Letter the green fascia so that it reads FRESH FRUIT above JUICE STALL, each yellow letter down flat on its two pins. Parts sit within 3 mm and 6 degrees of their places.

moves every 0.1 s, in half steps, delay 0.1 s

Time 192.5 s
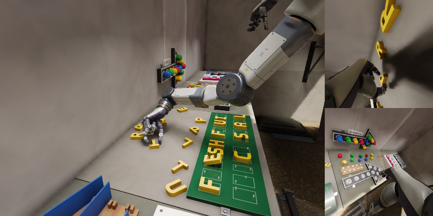C520 R623490503500600500475500597096t515488623i521606624m504606625r487607622l472604602e709460496 L489600418512567426599500516021t515479625i515427625m507457574r490460566l479461560e561542399

hold
L500502500
Lt500497500i500502500
Lt500495500i500505500
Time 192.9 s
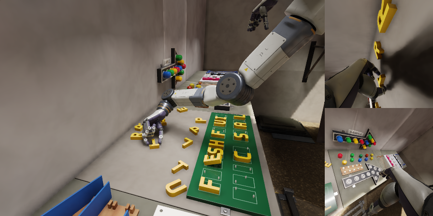C520 R623489503500600500475500597096t515488623i521606624m504606625r487607622l472604602e709460496 L489601418512567427599500515020t515477625i515428625m507457574r490460566l479461560e561542399

Lt500495500i500505500
Lt500495500i500505500
Lt500495500i500505500
Lt499495500i500505500
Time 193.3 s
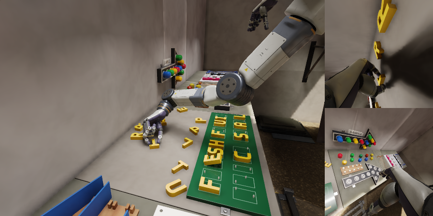C520 R623489503500600500475500597096t515488623i521606624m504606625r487607622l472604602e709460496 L489601418512567427599500516010t515471625i515434626m507457574r490460566l479461560e561542399

Lt499496500i500505500
Lt500495500i501505500
Lt500495500i501506500
Lt500495500i500506500
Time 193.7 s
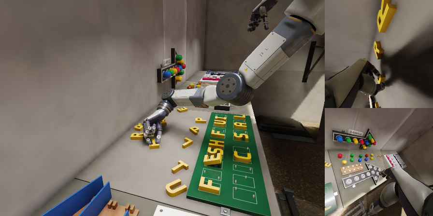C520 R623489503500600500475500597096t515488623i521606624m504606625r487607622l472604602e709460496 L489601418512567427599500516003t515466625i516440626m507457574r490460566l479461560e561542399

Lt500495500i500506500
Lt500498499i500502499
Lt501493497i501507497m500500499r500500499l500500499
Lt501488495i502512495m500500497r500500497l501500497
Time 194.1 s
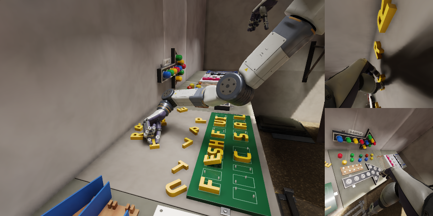C520 R623489503500600500475500597096t515488623i521606624m504606625r487607622l472604602e709460496 L489601418512567427599500516000t515465624i516442626m507457574r490460566l479461560e561542399

Lt502485495i503514495
Lm500500497r500500497
Lm500500497r500500497l501500497
Lm500500497
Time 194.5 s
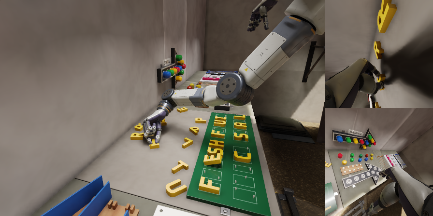C520 R623489503500600500475500597096t515488623i521606624m504606625r487607622l472604602e709460496 L489601418512567427599500516000t515463624i517442625m507457569r490460562l479461556e561542399

Lt501487496m500500497r500500497
Lm500500497r500500497l500500498
hold
Lm500500497r500499497l500500498
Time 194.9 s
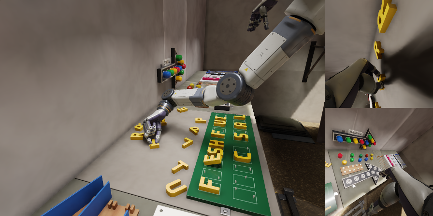C520 R623489503500600500475500597096t515488623i521606624m504606625r487607622l472604602e709460496 L489601418512567427599500516000t515463624i517443625m507457566r491460559l479461553e561542399

L500494500
L500486500503500501500
L500480496514500504500m500499498r499499499l500499499
L501482490531498505500
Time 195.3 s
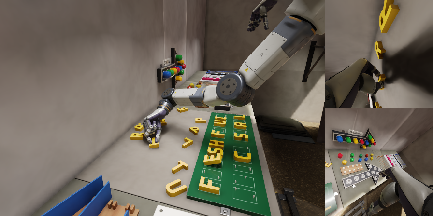C520 R623490503500600500475500597096t515488623i521606624m504606625r487607622l472604602e709460496 L489599418511571430599500516000t515463624i517443625m507456563r490459557l479460552e561543396

L504484484551498508500
L504484479566500511500t503487496m500499500r500499499l500499499e534524391
L506482474574500513500
L505482472577498514500
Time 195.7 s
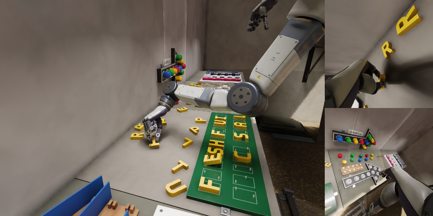C520 R623489503500600500475500597096t515488623i521606624m504606625r487607622l472604602e709460496 L489596415506594466599500516000t515463624i517443626m507455563r490458556l478459551e567547378

L506486474577498514500
L504492475577500514500
L504496475577500514500
L506500474577498514500
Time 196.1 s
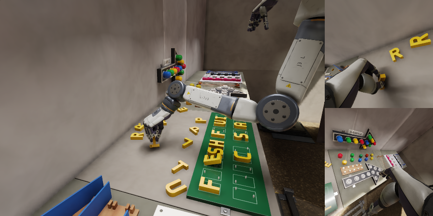C520 R623489503500600500475500597096t515488623i521606624m504606625r487607622l472604602e709460496 L490595413498599517599499516000t516463624i517443626m507455563r490458556l478459551e581551361

L506502474578498515500e574502437
L507506475578498515500e562492435
L503506477571500515500e542482437
L503506482560500512500e523476443
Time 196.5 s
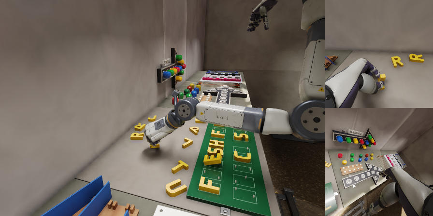C520 R623489503500600500475500597096t515488623i521606624m504606625r487607622l472604602e709460496 L491595410490582557599500517000t516463624i517443626m507455563r490458556l478459551e593550349

L502506487539498508500e505480460
L501510495e500490479
L500512500e497498495
Le496500500
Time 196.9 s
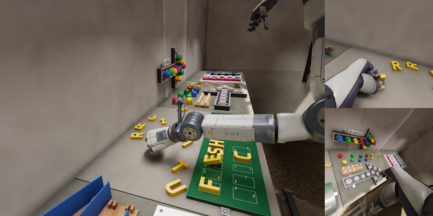C520 R623489503500600500475500597096t515488623i521606624m504606625r487607622l472604602e709460496 L491596409487570570598500518000t516463624i517443626m507455563r490458556l478459551e594547344

L501504502
L501502502
hold
L500502500
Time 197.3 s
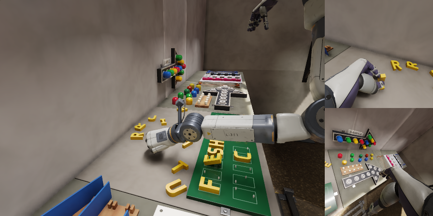C520 R623489503500600500475500597096t515488623i521606624m504606625r487607622l472604602e709460496 L491596409487570570598500518000t516463624i517442626m507455563r490458556l478459551e594547344

hold
Lt502492497i500509497r500499500
Lt500498499i500502499r500499500
Lt500502500i500499500r500501500
